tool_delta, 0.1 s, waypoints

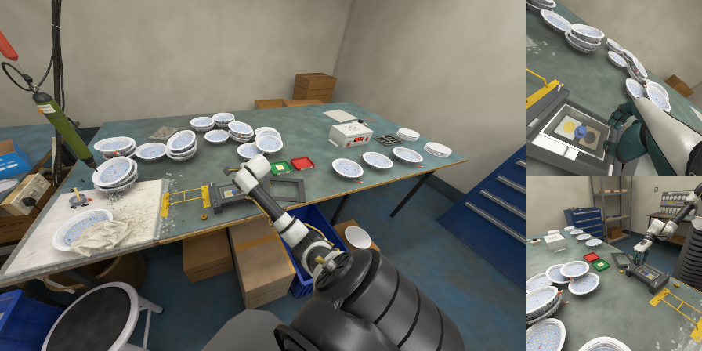R -58 552 585, -9 99 9, -26 -12 96, 27, tips 15 26 125, 24 67 125, 6 68 125, -10 40 66, -22 39 59. Base. Head -45 38. Camera 643, 3 66 75, 100 -5 0

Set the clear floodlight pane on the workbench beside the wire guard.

R550493510514505492501t500500499m500500500r500499500l500500500 B500500500 E503500
